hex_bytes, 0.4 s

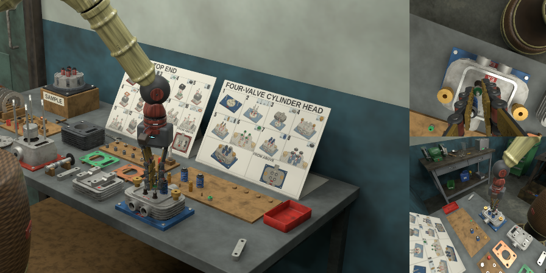R -118 819 1618, 0 100 1, -96 0 28, 13. Base. Camera 929, 1 38 92, 100 -3 0

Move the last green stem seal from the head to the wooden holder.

7246A564E800800800FFD800800800
